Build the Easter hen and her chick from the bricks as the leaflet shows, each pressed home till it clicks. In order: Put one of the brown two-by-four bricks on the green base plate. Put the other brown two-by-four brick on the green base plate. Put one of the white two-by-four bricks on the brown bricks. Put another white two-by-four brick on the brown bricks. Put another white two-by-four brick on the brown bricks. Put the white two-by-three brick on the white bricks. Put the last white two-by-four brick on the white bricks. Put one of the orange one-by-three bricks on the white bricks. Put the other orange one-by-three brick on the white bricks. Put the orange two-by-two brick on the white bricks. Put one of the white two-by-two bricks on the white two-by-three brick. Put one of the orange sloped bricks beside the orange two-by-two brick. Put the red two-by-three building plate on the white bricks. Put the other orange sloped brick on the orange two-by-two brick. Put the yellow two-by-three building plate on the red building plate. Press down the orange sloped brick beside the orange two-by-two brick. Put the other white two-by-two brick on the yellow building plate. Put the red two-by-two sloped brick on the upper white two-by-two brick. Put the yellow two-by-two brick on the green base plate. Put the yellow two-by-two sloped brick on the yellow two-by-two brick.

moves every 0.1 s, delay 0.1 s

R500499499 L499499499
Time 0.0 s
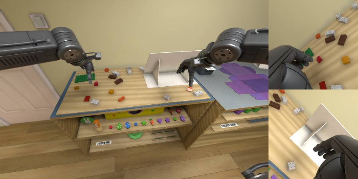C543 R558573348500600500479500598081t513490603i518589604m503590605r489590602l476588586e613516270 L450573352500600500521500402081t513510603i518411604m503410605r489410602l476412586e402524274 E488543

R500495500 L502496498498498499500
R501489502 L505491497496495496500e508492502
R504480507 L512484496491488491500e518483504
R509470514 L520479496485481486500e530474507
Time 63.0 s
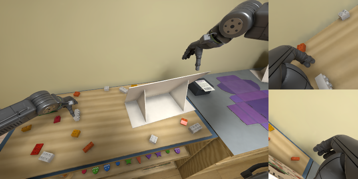C543 R563559358500600500479500598081t513490603i518589604m503590605r489590602l476588586e611513272 L418621340502600500527500404072t513501606i519417606m506416606r492466555l482467550e381569257 E488543

L511506502492500532500t500505499i500498499m500499500r500500501e527481548
L508507501494501525500e524476540
L505507501496500518500e520476531
L501505500e513482519
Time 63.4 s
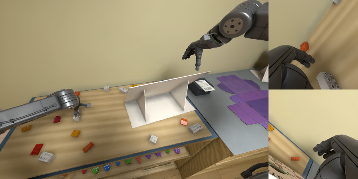C543 R563559358500600500479500598081t513490603i518589604m503590605r489590602l476588586e610513272 L420623341469595491527500404077t512505605i520416605m506416605r492466556l482467550e388562270 E488543

L500502499499500505500e507490510
hold
L500500499
hold
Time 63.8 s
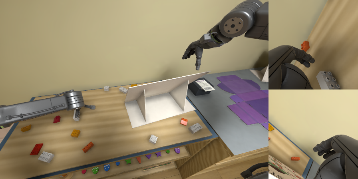C543 R563558358500600500479500598081t513490603i518589604m503590605r489590602l476588586e610513272 L420623341463592490527501404078t512506605i520415605m506416605r492466556l482467550e390559272 E488543

hold
L498504499
L495508498499500501500e501499501
L492514497e502498502
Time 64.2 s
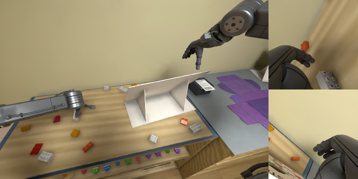C543 R563558358500600500479500598081t513490603i518589604m503590605r489590602l476588586e610513272 L420624341463592490527500404078t512506605i520415605m506416605r492466556l482467550e390559272 E488543

L491518497e502496502
L491520496e502495503
L492518497e502497503
L493514497
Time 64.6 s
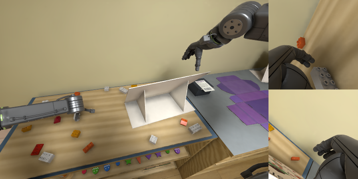C543 R563559358500600500479500598081t513490603i518589604m503590605r489590602l476588586e610513272 L417631340462592489527500404078t512506605i520415605m506416605r492466556l482467550e391558273 E488543

L495509498
hold
hold
hold
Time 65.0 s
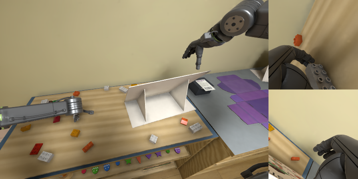C543 R563558358500600500479500598081t513490603i518589604m503590605r489590602l476588586e610513272 L416632340462592489527500404078t512506605i520415605m506416605r492466556l482467550e391558273 E488543

L499500499
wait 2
L500501499t500496500i500506500m500505500
L500502499
L500502499t500496500i500505500m500505500
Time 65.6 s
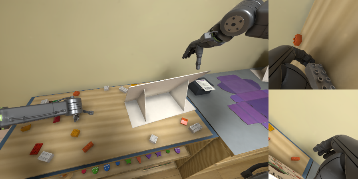C543 R563558358500600500479500598081t513490603i518589604m503590605r489590602l476588586e610513272 L416633340462592489527500404070t512503605i519420605m505419605r492466556l482467550e391558273 E488543

Lt500497500i500505500m500505500
Lt500496500i500505500m500505500
L500500499i500505500m500505500
Lt500497500i500505500m500505500
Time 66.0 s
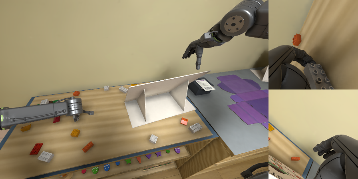C543 R563558358500600500479500598081t513490603i518589604m503590605r489590602l476588586e610513272 L416633340462592489527500404062t513499605i519425605m505425605r492466556l482467550e391559273 E488543

L500499499t500502500i501500500m500505500
L500497499t500489500i500505500r500500499l501500499
L500494499t501476499i499510500m500508498r500500497l501500498
L499491499501500498500t502466496i499515499m500513497
L499490499502500495500t502469497i499516499m499514497l500500498
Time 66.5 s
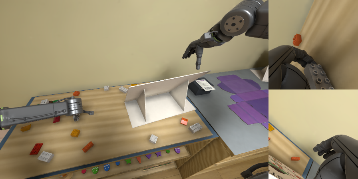C543 R563558358500600500479500598081t513490603i518589604m503590605r489590602l476588586e610513272 L416632340462592489527500404059t512498605i520426605m506426605r492466554l482467549e390558272 E488543

L498491499503500488500t502468496i499518499m499516497r500500498l500500498
L497493498505500480500i499518498r500500498
L495494498508500471500r500500498l501500498
L494495497510500463500e473504457
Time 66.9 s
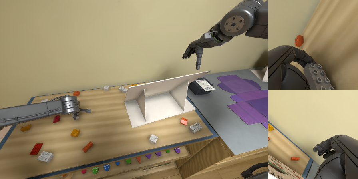C543 R563558358500600500479500598081t513490603i518589604m503590605r489590602l476588586e610513272 L416630340475597493527500404058t513497605i520427605m505427605r492466552l482467547e385558265 E488543

L493496497512500458500r500500498l500500498e474507453
L493498497513500456500e478508455
L493499497513500456500
L494500498512500459500r500499498l500499498
